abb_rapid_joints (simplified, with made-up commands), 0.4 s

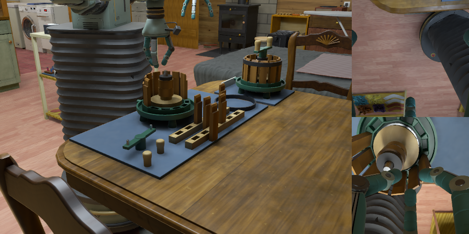R joints 118 74 -116 125 -116 104 -17, 365 -367 933, 1 2 -100, -84 -55 -2, 27, tips 0 -22 146, 19 11 147, -19 11 146. L joints 119 44 -99 116 -103 111 -56, 413 197 1044, 0 0 -100, 0 -100 0, 142, tips 0 82 147, 71 -41 147, -71 -41 147. Torso joints 310. Base. Camera 664 -1477 1186, -19 91 -37, 98 20 -1
T_ROB_R: MoveAbsJ [117.9,74.4,-115.5,125.3,-115.7,103.8,-16.7], v10, fine, tool0;
T_ROB_R: g_MoveTo 27.4;
T_ROB_R: Set_thumb [0.0,-21.7,146.3];
T_ROB_R: Set_index [19.0,11.0,146.6];
T_ROB_R: Set_middle [-18.5,10.8,146.4];
T_ROB_L: MoveAbsJ [118.5,44.0,-99.4,115.8,-103.0,110.7,-55.6], v10, fine, tool0;
T_ROB_L: g_MoveTo 142.1;
T_ROB_L: Set_thumb [0.0,82.0,146.6];
T_ROB_L: Set_index [71.1,-41.0,146.5];
T_ROB_L: Set_middle [-71.1,-41.0,146.5];
Set_torso [309.7];
Set_base [0.0,0.0,0.0];

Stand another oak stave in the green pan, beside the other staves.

T_ROB_R: MoveAbsJ [110.8,61.6,-110.8,113.0,-113.2,99.8,4.6], v200, fine, tool0;
T_ROB_R: Set_thumb [0.0,-21.4,146.0];
T_ROB_R: Set_index [19.2,11.0,146.6];
T_ROB_R: Set_middle [-18.8,10.8,146.4];
T_ROB_L: MoveAbsJ [118.6,44.1,-99.3,115.9,-103.0,110.7,-55.5], v10, fine, tool0;
